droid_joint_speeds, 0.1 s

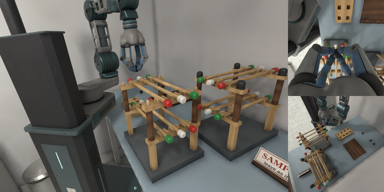R joints 18 107 -12 111 -1 80 -28, 62 -273 311, 0 0 -100, -11 -99 0, 16, tips 0 -18 156, 20 0 156, 0 17 156, -15 0 157. Torso joints 589. Base. Camera -566 -477 431, 89 25 -37, 23 -97 -10

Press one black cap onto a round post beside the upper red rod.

[0.51, 0.47, 0.17, -0.28, -0.50, 0.14, -0.59, 0.99, 0.000, 0.000, 0.000, 0.000, 0.000, 0.000, 0.000, 0.000, 0.000, 0.000, 0.000, 0.000, 0.000, 0.000, 0.000, 0.00]
